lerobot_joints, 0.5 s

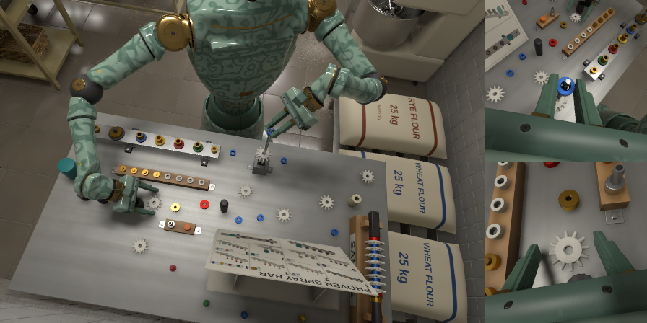R joints 53 72 -56 73 -76 81 -114, 500 -428 24, 20 67 -71, 96 -29 -1, 70. L joints 83 24 -49 113 -124 97 -30, 462 -26 282, 11 -71 -70, -99 -15 -1, 21. Torso joints 256. Base. Camera 850 -275 1029, -38 17 -91, 27 96 6
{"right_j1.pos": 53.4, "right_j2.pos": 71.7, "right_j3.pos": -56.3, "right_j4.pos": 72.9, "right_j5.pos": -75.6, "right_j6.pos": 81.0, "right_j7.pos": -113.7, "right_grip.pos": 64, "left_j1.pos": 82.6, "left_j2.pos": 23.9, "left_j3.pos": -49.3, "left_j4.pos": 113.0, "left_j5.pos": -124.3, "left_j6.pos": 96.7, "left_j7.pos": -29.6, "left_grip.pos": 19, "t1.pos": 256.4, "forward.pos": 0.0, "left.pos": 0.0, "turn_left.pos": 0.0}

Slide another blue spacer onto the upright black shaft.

{"right_j1.pos": 52.8, "right_j2.pos": 71.4, "right_j3.pos": -56.4, "right_j4.pos": 72.5, "right_j5.pos": -75.3, "right_j6.pos": 80.3, "right_j7.pos": -114.0, "right_grip.pos": 64, "left_j1.pos": 68.2, "left_j2.pos": 27.1, "left_j3.pos": -54.1, "left_j4.pos": 115.6, "left_j5.pos": -130.5, "left_j6.pos": 86.4, "left_j7.pos": -32.3, "left_grip.pos": 0, "t1.pos": 255.2, "forward.pos": 0.0, "left.pos": 0.0, "turn_left.pos": 0.0}
